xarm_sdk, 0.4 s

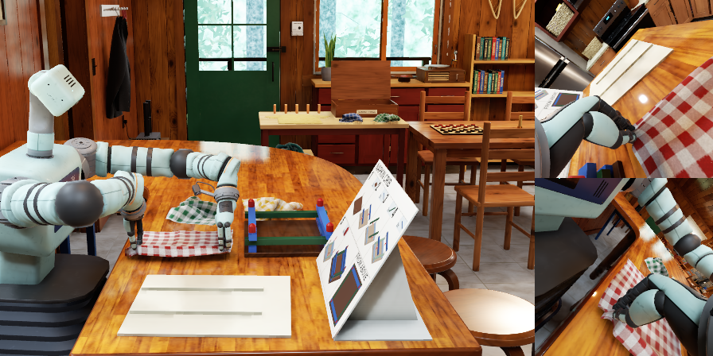R 310 -69 1039, 0 1 -100, 0 100 1, 0, tips 12 33 104, 18 40 105, 3 40 105. L 538 -71 1037, 0 1 -100, -15 99 1, 0, tips 13 -32 105, 18 -42 105, 3 -37 104. Base. Camera 695 -1696 1626, -3 97 -24, 100 3 0
right.set_servo_cartesian([310.1, -68.8, 1039.0, 179.4, -0.2, 179.8])
right.set_gripper_position(0)
right.move_thumb(11.7, 33.1, 104.3)
right.move_index(18.1, 40.1, 104.8)
right.move_middle(3.1, 39.9, 105.3)
left.set_servo_cartesian([537.5, -71.4, 1037.4, 179.7, 0.0, -171.2])
left.set_gripper_position(0)
left.move_thumb(13.2, -32.3, 104.8)
left.move_index(18.4, -41.7, 105.4)
left.move_middle(3.3, -36.6, 104.1)
base.move(0.0, 0.0, 0.0)

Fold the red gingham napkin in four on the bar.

right.set_servo_cartesian([311.2, -65.3, 1016.8, 179.7, -0.2, 179.8])
right.move_thumb(16.5, 61.0, 89.9)
right.move_index(15.1, 21.9, 94.8)
right.move_middle(4.2, 30.2, 99.8)
left.set_servo_cartesian([540.6, -65.9, 1015.0, 179.9, 0.1, -170.8])
left.move_thumb(16.1, -62.1, 89.3)
left.move_index(15.0, -22.7, 95.8)
left.move_middle(4.6, -29.1, 99.6)
base.move(0.2, -0.2, 0.0)
